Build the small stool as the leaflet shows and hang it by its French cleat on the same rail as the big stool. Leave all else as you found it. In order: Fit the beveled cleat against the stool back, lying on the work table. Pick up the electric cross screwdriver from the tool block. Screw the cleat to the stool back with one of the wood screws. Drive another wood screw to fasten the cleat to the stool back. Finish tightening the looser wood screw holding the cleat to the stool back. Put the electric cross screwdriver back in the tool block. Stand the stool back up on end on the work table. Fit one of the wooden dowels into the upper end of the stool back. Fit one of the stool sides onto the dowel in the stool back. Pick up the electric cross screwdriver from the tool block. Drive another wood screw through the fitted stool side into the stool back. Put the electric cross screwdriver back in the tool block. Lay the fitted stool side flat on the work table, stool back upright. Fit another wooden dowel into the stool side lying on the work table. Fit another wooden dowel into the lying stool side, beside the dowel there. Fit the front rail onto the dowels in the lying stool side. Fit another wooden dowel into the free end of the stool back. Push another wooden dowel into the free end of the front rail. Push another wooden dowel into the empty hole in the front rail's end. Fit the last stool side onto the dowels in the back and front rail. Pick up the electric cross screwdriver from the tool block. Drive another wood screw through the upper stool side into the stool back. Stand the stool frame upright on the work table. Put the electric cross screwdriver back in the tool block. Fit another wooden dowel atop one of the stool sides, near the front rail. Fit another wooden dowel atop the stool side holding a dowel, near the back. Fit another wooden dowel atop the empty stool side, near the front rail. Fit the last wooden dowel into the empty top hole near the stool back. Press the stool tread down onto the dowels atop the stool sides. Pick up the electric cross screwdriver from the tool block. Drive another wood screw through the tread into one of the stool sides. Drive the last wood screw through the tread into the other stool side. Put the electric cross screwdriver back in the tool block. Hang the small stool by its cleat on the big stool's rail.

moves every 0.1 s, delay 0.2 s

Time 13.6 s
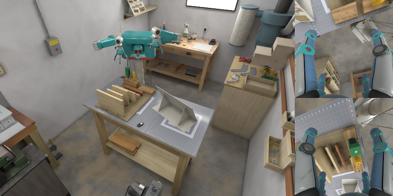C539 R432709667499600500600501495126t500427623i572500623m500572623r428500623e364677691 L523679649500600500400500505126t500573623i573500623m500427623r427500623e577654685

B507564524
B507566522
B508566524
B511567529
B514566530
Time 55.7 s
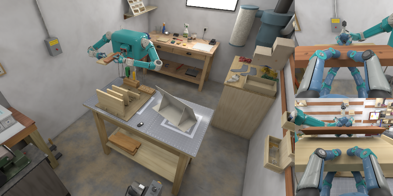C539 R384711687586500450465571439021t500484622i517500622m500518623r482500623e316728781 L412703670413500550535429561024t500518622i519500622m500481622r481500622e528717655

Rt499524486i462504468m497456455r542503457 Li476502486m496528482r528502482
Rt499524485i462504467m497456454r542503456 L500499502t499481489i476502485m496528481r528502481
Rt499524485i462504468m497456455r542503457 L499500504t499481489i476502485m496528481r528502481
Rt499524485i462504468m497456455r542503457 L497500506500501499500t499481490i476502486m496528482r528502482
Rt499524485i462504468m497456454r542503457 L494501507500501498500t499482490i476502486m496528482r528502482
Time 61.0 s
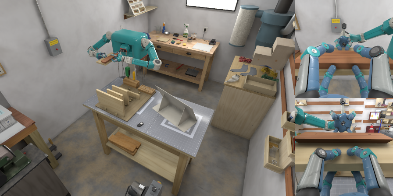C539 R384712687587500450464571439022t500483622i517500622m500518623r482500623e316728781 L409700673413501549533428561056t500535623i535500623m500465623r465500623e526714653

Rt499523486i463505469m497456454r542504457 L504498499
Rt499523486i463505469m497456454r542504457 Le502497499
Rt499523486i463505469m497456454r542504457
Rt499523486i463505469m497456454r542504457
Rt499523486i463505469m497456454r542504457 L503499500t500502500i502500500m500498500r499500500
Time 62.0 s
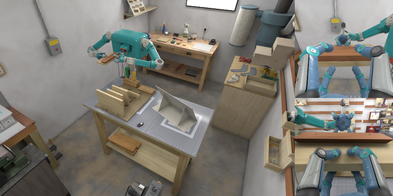C539 R384711687587500450464571439022t500483622i517500622m500518623r482500623e316728781 L417700669414502551535430562060t500537623i537500623m500463623r464500623e531714655

R500514501t499523486i463505469m497456454r542504457 L510505499477521504500t500502500i502500500m500498500r498500500
R501526501t499523486i463505469m497456454r542504456 L511505500477522504500
R501536501t499523486i463505469m497456454r542504456e513518507 L511506501477522503500t500502500i503500500m500497500r498500500
R500542501t499523486i463505469m497456454r542504456 L511506501477522503500i502500500m500498500r498500500
R500544501t499523486i463506469m497456454r542504456 L510505501476522503500t500502500i502500500m500498500r497500500
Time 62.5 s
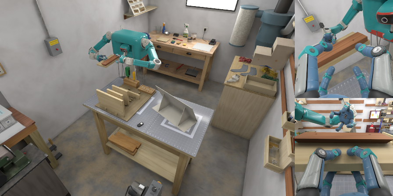C539 R384721687587500450464571439022t500483622i517500622m500518623r482500623e319732782 L424704668438523575564459565064t500539623i539500623m500461623r461500623e524712652

R501544501t499523486i463506469m497456454r542504456 L510505501476522503500
R501543501t499523486i463506469m497456454r542504456 L511506502477522503500t500502500i502500500m500498500r498500500
R500543501t499523486i463506469m497456454r542504456 L511506502477522503500e486482493
R500543501t499523486i463506469m497456454r542504456 L511505502477522503500t500503500i503500500m500497500r498500500
R501543501t499523486i463506469m497456454r542504456 L511505502477522503500
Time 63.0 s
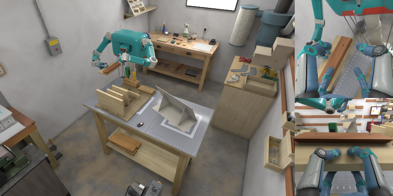C539 R384746687587500450465571439022t500483622i517500622m500518623r482500623e328743786 L430709668468555577589489544069t500542623i541500623m500459623r458500623e513704647

R501543501t499523486i463506469m497456454r542504456 L511506502477522504500t500502500i503500500m500497500r497500500
R501543501t499523486i463506469m497456454r542504456 L511506502476522504500e495479496
R500542501t499523486i463506469m497456454r542504456e516509492 L511506502476522503500t500502500i502500500m500498500r497500500e500473496
R500540501t499523486i463506469m497456454r542504456e515506490 L511505503477522503500r498500500e503471498
R501535501t499523486i463506469m497456454r542504456e515505488 L512506503477522504500t500502500i502500500m500498500r498500500e503477499
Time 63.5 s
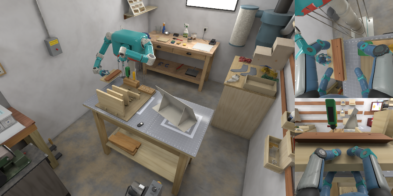C539 R384770687587500450465571439022t500483622i517500622m500518623r482500623e338751784 L436714668492583555600507505075t500544623i545500623m500455623r456500623e508695644

R502525501t499523486i463506469m497456454r542504456e512504490 L512507502477522504500e505478500
R501513501t499523486i463506469m497456454r542504456 L512506502478521503500e506480500
R500504501t499522486i463506469m497456454r542504456 L511505503480519503500e503486501
R500500501500501499500t499522486i463506469m497456454r542504456 L509505503483516503500
Rt499522486i463506469m497456454r542504456 L506502502488511502500
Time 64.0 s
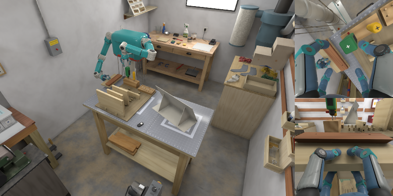C539 R384785687587500450465571439022t500483622i517500622m500518623r482500623e345754779 L443718668501599517592505461079t500546623i546500623m500454623r454500623e511681644

Rt499522486i463506469m497456454r542504456 L504501501493507501500
Rt499522487i463506469m497456454r542504457 L502500501497503500500
Rt499522487i463506469m497456454r542504457
Rt499522486i464506469m497456454r542504456
Rt499522486i464506469m497456454r542504456
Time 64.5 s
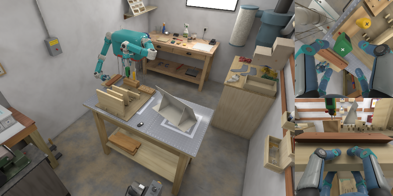C539 R384785687586500450464571439022t500483622i517500622m500518623r482500623e345754779 L445720668500600500585500447079t500546623i546500623m500454623r454500623e512680644

Rt499522487i464506470m497456454r542504457
R500500500t499522487i464506470m497456454r542504457
R500502500t499522487i464506470m497456454r542504457
R501502500499500499500t499522487i464506470m497456454r542504457
R501503501t499522487i464506470m497456454r542504457
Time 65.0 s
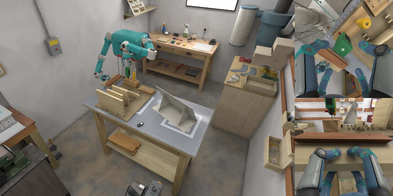C539 R384786687586500450464571439022t500483622i517500622m500518623r482500623e345754779 L445719668500600501585500447079t500546623i546500623m500454623r454500623e512680644

R501503501t499522487i464506470m497456454r542504457
R501503501t499522487i464506470m497456454r542504457
R501503501t499522487i464506470m497456454r542504457
R500504501t499522487i464506470m497457454r542504457
R500505501t499522487i463506469m497457454r542504456
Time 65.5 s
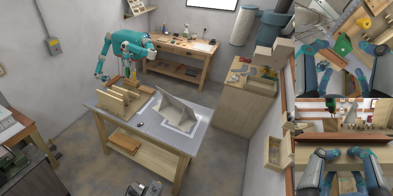C539 R384788687586499450465570438022t500483622i517500622m500518623r482500623e347754777 L445719668500600501585500448079t500546623i546500623m500454623r454500623e512680644

R500498501501500500500t499522487i463506470m497457454r542504457
Rt499522487i463506470m496457454r542504457
Rt499522486i463506469m496457454r542504456
Rt499522486i463506469m496457454r542504456
Rt499522487i463506469m496457454r542504456
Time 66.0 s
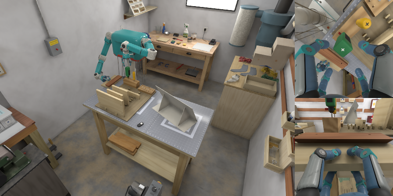C539 R384788687586499450465570438021t500483622i517500622m500518623r482500623e347755777 L445720668500600501585500448079t500546623i546500623m500454623r454500623e512680644

Rt499522487i463506469m496457454r542504456
Rt499522487i463506469m496457454r542504456 Le501492501
Rt499522486i463506469m496457454r542504456 Le504480502
Rt499522486i463506469m496457454r542504456 Le506473503
Rt499522487i463506469m496457454r542504456 Le504469505
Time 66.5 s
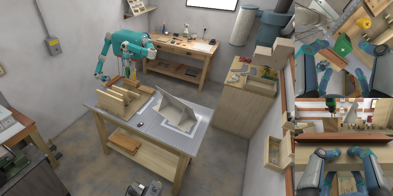C539 R384788687586499450464570438021t500483622i517500622m500518623r482500623e347755777 L445720668500600501585500448079t500546623i546500623m500454623r454500623e512678644

Rt499522487i463506469m496457454r542504456 Le503470506
Rt499522487i463506469m496457454r542504456 L500498501e503473506
Rt499522487i463506469m496457454r542504456 Le501473507
Rt499522487i463506470m496457455r542504457 Le500473508
Rt499522487i463506470m496457455r542504457 Le500478507
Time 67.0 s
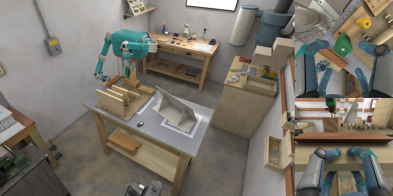C539 R384788687586499450464570438021t500483622i517500622m500518623r482500622e347754777 L445720668500600501585500447079t500546623i546500623m500454623r454500623e514663646

Rt499522487i463506469m496457454r542504456
Rt499522487i463506469m496457454r542504456
Rt499522487i464506469m496457454r542505456
Rt499522487i464506470m496457455r542505457
Rt499522487i464506470m496457455r542505457
Rt499522487i464506470m496457455r542505457 L500501501t500499500i499500500m500501500r501500500
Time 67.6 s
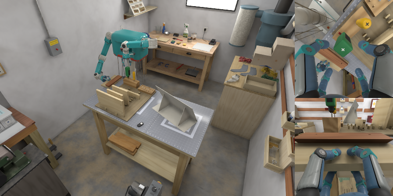C539 R384788687586499450464570438021t500483622i517500622m500518623r482500622e347754777 L445719668500600501585500447079t500546623i546500623m500454623r454500623e514654649

Rt499522487i464506469m496457454r542505456 L500506501
Rt499522487i464506470m496457455r542505457 L501514502t500497500i496500500m500504500r504500500
Rt499522487i464506470m496457455r542505457 L501522503499501500500t500485498i479500497m500521496r521500497
Rt499522487i464506470m496457455r542505457 L501527502t500495500i495500500m500505500r505500500
Rt499522487i464506470m496457455r542505457 L501528501t500494500i492500499m500508499r508500499e494511496
Rt499522487i464506470m496457455r542505457 L501527501t500501501i503500501m500497501r497500501e495512496
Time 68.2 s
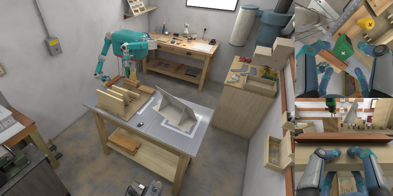C539 R384788687586499450464570438021t500483622i517500622m500518623r482500622e347754777 L445726668500600500585500447067t500541623i540500623m500460623r460500623e513658648

Rt499522487i464506470m496457455r542505457 L500527501e495516495
Rt499522487i464506470m496457455r542505457 L500528501t500500501i502500501m500498501r498500501e495517495
Rt499522487i464506470m496457455r542505457 L501527500
Rt499522487i464506470m496457455r542505457 L501523501
Rt499522487i464506470m496457455r542505457 L501516501
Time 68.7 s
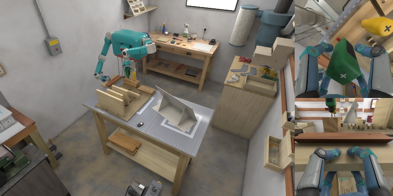C539 R384788687586500450464570438021t500483622i517500622m500518623r482500623e347754777 L445741668500600500585500447060t500537623i537500623m500463623r463500623e510665645

Rt498522487i464506470m496457455r542505457 L500508501
Rt498522487i464506470m496457455r542505457 L500502501
Rt498522487i464506470m496457455r542505457
Rt498522487i464506470m496457455r542505457 Lt500496500i497500500m500504500r503500500
Rt498522487i464506470m496457455r542505457 Lt500487500i488500500m500512500r512500500
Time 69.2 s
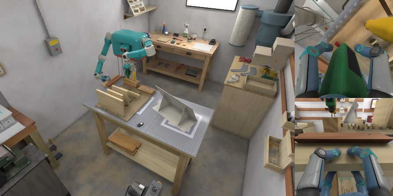C539 R384788687586499450464570438021t500483622i517500622m500518623r482500623e347754777 L445749668500600500585500447060t500536624i537500623m500463623r463500623e508670644

Rt498522487i464506470m496457455r542505457 Lt500487500i488500500m500512500r512500500
Rt498522487i464506470m496457455r542505457 L501499500t500494500i488500500m500511500r512500500
Rt498522487i464506470m496457455r542505457 Lt500499499i495500500r506500500
Rt498522487i464506470m496457455r542505457 Lt500493497i493500497m500508497r507500497
Rt498522487i464506470m496457455r542505457 Lt500479490i475500487m500526486r525500487
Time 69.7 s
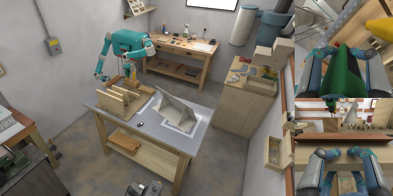C539 R384788687586499450464570438021t500483622i517500622m500518623r482500623e347754777 L445749668500600500585500447039t500526624i526500624m500473624r474500624e508670644

Rt498522487i464506470m496457455r542505457 Lt500469482i462500474m500539473r538500474
Rt498522487i464506470m496457455r542505457 Lt500467479i458500469m500543467r542500468
Rt498522487i464506470m496457455r542505457 Lt500467478i458500468m500543466r542500467
Rt498522487i464506470m496457455r542505457 L500498501
Rt498522487i464506470m496457455r542505457
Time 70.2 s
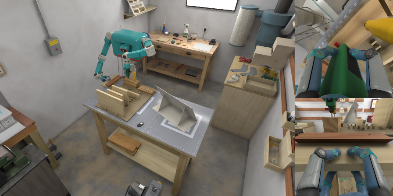C539 R384788687586499450464570438021t500483622i517500622m500518623r482500623e347754777 L445750668500600500585500447035t500523623i524500622m500475623r476500622e508670644

Rt498522487i464506470m496457455r542505457 Lt500467478i458500467r542500467
Rt498522487i464506470m496457455r542505457 Lm500544465
Rt498522487i464506470m496457455r542505457
Rt498522487i464506470m496457455r542505457
Rt498522487i464506470m496457455r542505457 L499497500
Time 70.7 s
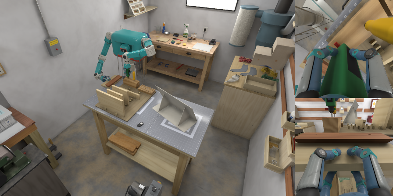C539 R384788687586499450464570438021t500483622i517500622m500518623r482500623e347754777 L445750668500600500585500447035t500523623i524500622m500475623r476500622e508670644

Rt498522487i464506470m496457454r542505456
Rt498522487i464506470m496457454r542505456
Rt498522487i464506470m496457455r542505457
Rt498522487i464506470m496457455r542505457
Rt498522487i464507470m496457454r542505456
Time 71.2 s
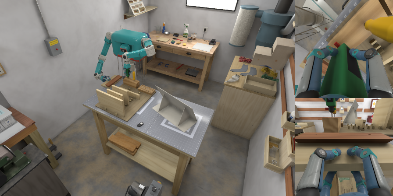C539 R384788687586499450464570438021t500483622i517500622m500518623r482500622e347754777 L445750668501600500585500447035t500523623i524500622m500475623r476500622e508670644

Rt498522487i464507470m496457454r542505456 L500494501
Rt498522487i464507470m496457454r542505456 L500488501
Rt498522487i464507470m496457455r542505457 L500477501
Rt498522487i464507470m496457455r542505457 L500465501
Rt498522487i464507470m496457454r542505456 L501457501
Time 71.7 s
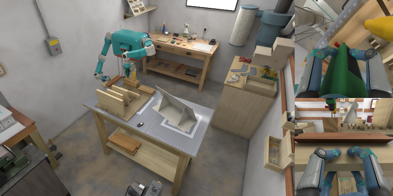C539 R384788687586499450464570438021t500483622i517500622m500518623r482500622e347754777 L445747668501600500585500447035t500523623i524500622m500475623r476500622e508669644

Rt498522487i464507470m496457454r542505456 L501455499
Rt498522487i464507470m496457454r542505456 L503462489500498500500
Rt498522487i464507470m496457454r542505456 L506472476500495500500e517487507
Rt498522487i464507470m496457454r542505456 L510484461500491500500e521494506
Rt498522487i464507470m496457454r542505456 L513493449500489500500e521501504
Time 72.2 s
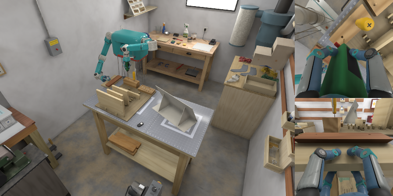C539 R384788687586499450464570438021t500483622i517500622m500518623r482500622e347754777 L445727665500600500586500449035t500523623i524500622m500475623r476500622e513659648

Rt498522487i464507470m496457454r542505456 L519498448500488500500e521505504
Rt498522487i464507470m496457454r542505456 L524500454500487500500e521505505
Rt498522487i464507470m496457454r542505456 L531502466500487500500e525504507
Rt498522487i464507470m496457454r542505456 L538503478500487500500e531502511
Rt498522487i464507470m496457454r542505456 L546505490499487500500e538501517
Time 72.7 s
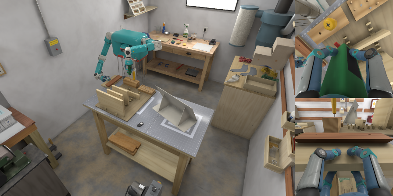C539 R384788687586499450464570438021t500483622i517500622m500518623r482500622e347755778 L455725639500600501595500468035t500523622i524500622m500475623r476500622e524659650

Rt498522487i464507470m496457454r542505456 L553507500499487500500e545501524
Rt498522487i464507470m496457454r542505456 L553507506499489500500
Rt498522487i464507470m496457454r542505456 L548506508500490500500
Rt498522487i464507470m496457455r542505457 L535504507500492500500
Rt498522487i464507470m496457455r542505457 L522502505500495500500
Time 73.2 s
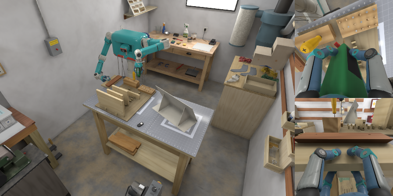C539 R384788687586500450464570438021t500483622i517500622m500518623r482500622e347754777 L481729637500600500600500491035t500523622i524500622m500475623r476500622e545660661

Rt498522487i464507470m496457454r542505456 L511499503
Rt498522487i464507470m496457454r542505456 L504498501
Rt498522487i464507470m496457454r542505456
Rt498522487i464507470m496457454r542505456 L500498501
Rt498522487i464507470m496457454r542505456
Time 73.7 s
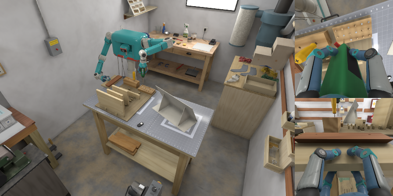C539 R384788687586500450464570438021t500483622i517500622m500518623r482500622e347754777 L490731638500600500600500497035t500523622i524500622m500475623r476500622e554660668

Rt498522487i464507470m496457454r542505456 L500502501
Rt498522487i464507470m496457455r542505457 L500508502
Rt498522487i464507470m496457454r542505456 L501514502
Rt498522487i464507470m496457454r542505456 L501519503
Rt498522487i464507470m496457454r542505456 L500517503500499499500
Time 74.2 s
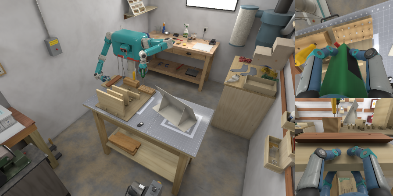C539 R384788687586499450464570438021t500483622i517500622m500518623r482500623e347754777 L490734639500600500600500497035t500523622i524500622m500475623r476500622e554661668

Rt498522487i464507470m496457455r542505457 L500511501
Rt498522487i464507470m496457455r542505457 L500504500500500500500
Rt498522487i464507470m496457454r542505456 L500500501
Rt498522487i464507470m496457454r542505456
Rt498522487i464507470m496457454r542505456
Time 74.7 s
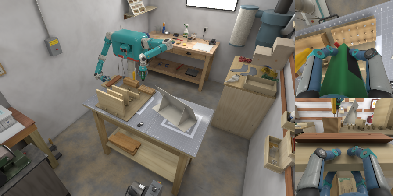C539 R384788687586499450464570438021t500483622i517500622m500518623r482500623e347754777 L490741639500600500600500497035t500523622i524500622m500475623r476500622e552663666

Rt498522487i464507470m496457455r542505457
Rt498522487i464507470m496457455r542505457 L501498501
Rt498522487i464507470m496457454r542505456 L501500501t500468479
Rt498522487i464507470m496457454r542505456
Rt498522487i464507470m496457454r542505456 L500500501
Rt498522487i464507470m496457455r542505457 L500500501
Rt498522487i464507470m496457455r542505457 L500500501
Rt498522487i464507470m496457454r542505456
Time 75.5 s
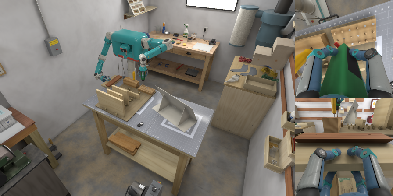C539 R384788687586499450464570438021t500483622i517500622m500518623r482500622e347754777 L490742639500600500600500497035t500523623i524500622m500475623r476500622e552663665

Rt498522487i464507470m496457454r542505456 L501501500
Rt498522487i464507470m496457454r542505456
Rt498522487i464507470m496457455r542505457 L500499501
Rt498522487i464507470m496457455r542505457 L500499501
Rt498522488i464507471m496457455r542505457
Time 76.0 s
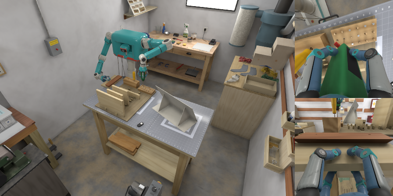C539 R384788687586499450464570438021t500483622i517500622m500518623r482500622e347754777 L490742639500600500600500497035t500523622i524500622m500475623r476500622e552664665

Rt498522488i464507471m496457455r542505457
Rt498522487i464507470m496457455r542505457 L501500501t500467479m500544464r543500466
Rt498522487i464507470m496457455r542505457
Rt498522487i464507470m496457455r542505457
Rt498522487i464507471m496457455r542505457
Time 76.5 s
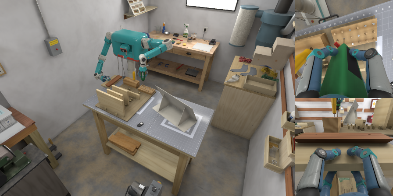C539 R384788687586499450464570438022t500483623i517500622m500518623r482500623e347754777 L490742639500600500600500497035t500523623i524500622m500475623r476500622e552664665

Rt498522487i464507471m496457455r542505457 L500498500
Rt498522487i464507470m496457455r542505457 L500493500
Rt498522487i464507470m496457455r542505457 L500484501
Rt498522487i464507471m496457455r542505457 L500470503
Rt498522487i464507471m496457455r542505457 L498459506
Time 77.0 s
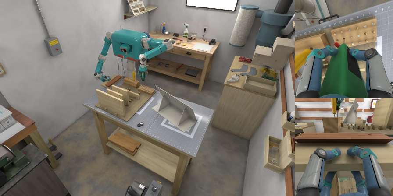C539 R384788687586499450464570438022t500483623i517500622m500518623r482500623e347754777 L490742639500600501600500497035t500523623i524500622m500475623r476500622e552663665

Rt498522487i464507471m496457455r542505457 L493454513
Rt498522487i464507471m496457455r542505457 L488453522
Rt498522487i464507470m496457455r542505457 L483453530
Rt498522487i464507471m496457455r542505457 L480454536
Rt498522487i464507471m496457455r542505457 L477461537
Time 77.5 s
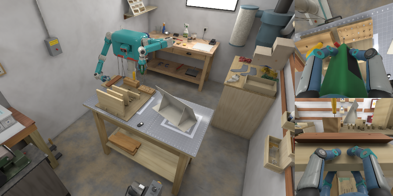C539 R384788687586499450464570438022t500483623i517500622m500518623r482500623e347754777 L487722644500600500600500497035t500523623i524500622m500475623r476500622e554659669

Rt498522487i464507471m496457455r542505457 L474469536e481485490
Rt498522486i464507470m496457455r542505456 L468479533e472485484
Rt498522487i464507471m496457456r542505457 L463489531e464487479
Rt498522487i464507471m496457455r542505457 L458502529e455490476
Rt498522487i464507471m496457455r542505457 L454512527t500468480r542500467e446492475
